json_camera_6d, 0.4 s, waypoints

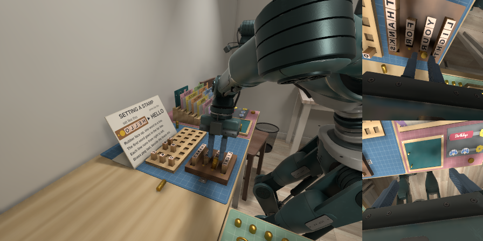R 275 -179 786, 1 91 40, 38 -38 84, 110. L 108 106 545, -8 97 25, 88 18 -43, 24. Base. Camera 387, -1 -91 -40
{"right": {"position": [0.275, -0.179, 0.786], "rotation": [-0.924, -0.151, 0.352, 0.383, -0.376, 0.844], "gripper": 0.110}, "left": {"position": [0.108, 0.106, 0.545], "rotation": [0.465, -0.184, 0.866, 0.882, 0.180, -0.435], "gripper": 0.024}, "base": [0.000, 0.000, 0.000]}

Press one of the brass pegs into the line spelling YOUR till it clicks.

{"right": {"position": [0.275, -0.179, 0.786], "rotation": [-0.924, -0.150, 0.353, 0.383, -0.376, 0.844], "gripper": 0.110}, "left": {"position": [0.106, 0.121, 0.548], "rotation": [0.465, -0.186, 0.866, 0.882, 0.177, -0.436], "gripper": 0.020}, "base": [0.000, 0.000, 0.000]}
